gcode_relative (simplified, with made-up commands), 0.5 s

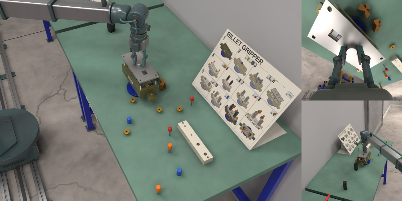R 708 -586 155, 0 0 -100, 70 -72 0, 27. Base. Camera 265 -1537 1027, 32 61 -73, 89 -46 0

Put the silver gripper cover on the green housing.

G91 G1 X-0.5 Y0.1 Z-12.0 A0.0 B0.0 C0.0 S17.8
